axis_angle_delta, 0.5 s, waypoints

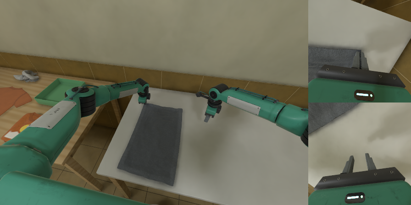R 692 -198 889, 0 1 -100, 97 -26 0, 36. L 796 218 828, 25 0 -97, 97 1 25, 3. Base. Head 12 46. Camera 136 15 1544, 68 14 -72, 20 -98 0

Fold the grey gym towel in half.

right position: 0.0 0.1 0.0; rotation: -0.65 -0.66 -0.36 0.2
left position: -0.9 -5.5 -0.1; rotation: 0.10 -0.99 0.01 0.7; gripper: 0.4
base: 1.6 1.5 2.6
head: -0.1 0.0
